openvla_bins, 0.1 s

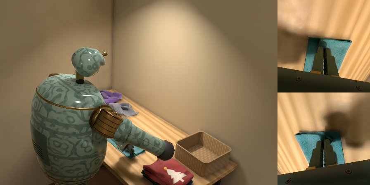R -42 332 1670, 28 70 65, -71 61 -35, 5. L -194 247 1830, 31 70 65, 71 -62 33, 4. Base. Camera 1041, 6 -91 -42

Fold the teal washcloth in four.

128 129 128 128 128 128 0 128 128 128 128 128 128 0 128 128 128
